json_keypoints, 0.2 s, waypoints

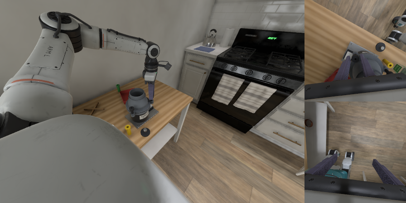R 313 -202 355, 0 0 -100, 0 -100 0, 128. L 476 409 172, 0 0 -100, -81 -58 0, 35. Base. Head 45 42. Camera 129 59 563, 53 52 -67, 71 -71 0
{"right": {"points": [312.6, -202.4, 474.9, 312.6, -128.4, 354.9, 312.6, -276.4, 354.9]}, "left": {"points": [475.2, 408.5, 292.1, 453.1, 392.6, 172.0, 497.9, 424.6, 172.2]}, "base": [0.0, 0.0, 0.000], "head": [0.783, 0.732]}

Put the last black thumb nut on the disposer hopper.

{"right": {"points": [312.5, -202.6, 474.9, 312.5, -128.5, 355.0, 312.5, -276.5, 354.9]}, "left": {"points": [474.4, 407.7, 311.6, 452.5, 391.9, 191.5, 497.2, 423.9, 191.7]}}
